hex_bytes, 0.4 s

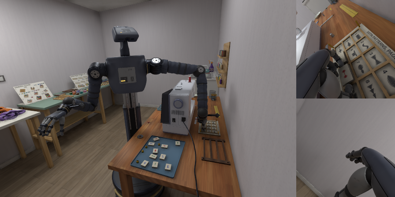R -529 377 674, -5 85 -53, -7 -53 -85, 96, tips 15 -12 123, 21 106 124, 4 106 125, -13 107 122, -28 104 102. L 428 629 1081, 2 100 8, -36 8 -93, 30, tips 16 -16 108, 16 -77 108, 6 -45 63, -10 -43 56, -22 -41 51. Base. Camera 644, -2 30 95, 100 7 0

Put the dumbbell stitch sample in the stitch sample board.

80080080080080080000080080080080080080080080080080080080080080080080C8E45937A48167FCABC8008008007F87EF7FB80080781A800800800800800800800800800
